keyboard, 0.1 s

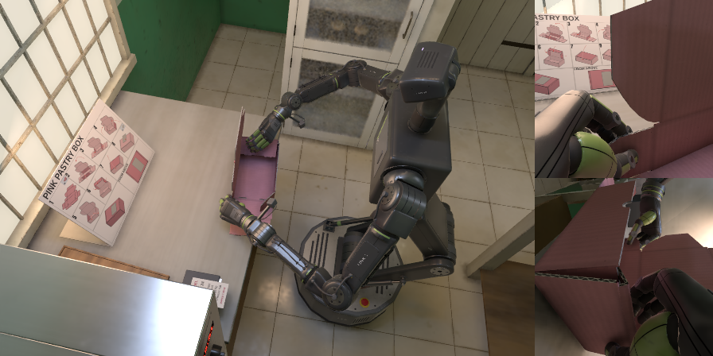R 0 1226 998, -74 67 -6, -9 -19 -98, 41, tips 15 23 124, 19 82 125, 4 76 125, -12 74 122, -27 76 109. L -75 1237 746, -15 66 73, 88 43 -20, 0, tips 16 -39 124, 23 -54 126, 4 -50 125, -12 -46 121, -28 -49 110. Base. Camera 2075, 4 83 56, 100 -4 0

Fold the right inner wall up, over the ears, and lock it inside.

R> f1 i2 x17 thumb 0 1 0 index 0 -2 0 middle 0 -1 0
